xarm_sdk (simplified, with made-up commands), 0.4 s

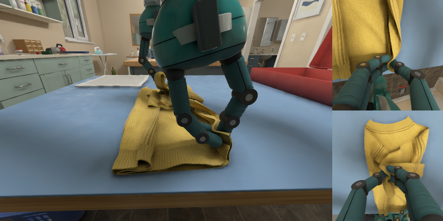R 550 19 72, 0 0 -100, 6 -100 0, 0, tips 0 -9 145, 12 4 147, -12 5 147. L 335 -62 35, 0 -28 -96, 3 -96 28, 0, tips 0 13 146, 12 -3 147, -12 -2 147. Base. Head 0 24. Camera 186 0 131, 91 0 -41, 0 -100 0
right.set_servo_cartesian([549.9, 19.1, 72.4, 179.9, 0.2, 3.2])
right.set_gripper_position(0)
right.move_thumb(0.0, -8.8, 145.2)
right.move_index(11.5, 4.1, 147.0)
right.move_middle(-11.5, 4.8, 146.7)
left.set_servo_cartesian([335.2, -61.9, 35.1, 163.8, 0.6, 1.4])
left.set_gripper_position(0)
left.move_thumb(0.0, 12.6, 146.4)
left.move_index(11.5, -2.7, 146.5)
left.move_middle(-11.5, -1.8, 147.2)
base.move(0.0, 0.0, 0.0)
head.move(0.0, 24.0)

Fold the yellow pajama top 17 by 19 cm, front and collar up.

right.set_servo_cartesian([550.0, 35.8, 62.6, 179.7, 0.2, 4.7])
right.move_thumb(0.0, 12.8, 133.8)
right.move_index(11.5, -12.6, 138.4)
right.move_middle(-11.5, -11.5, 138.4)
left.set_servo_cartesian([334.5, -55.4, 34.1, 160.9, 0.7, 2.3])
left.move_thumb(0.0, -11.8, 133.7)
left.move_index(11.5, 13.9, 137.9)
left.move_middle(-11.5, 16.3, 137.6)
base.move(0.0, -0.2, 0.0)
head.move(-0.1, 23.9)
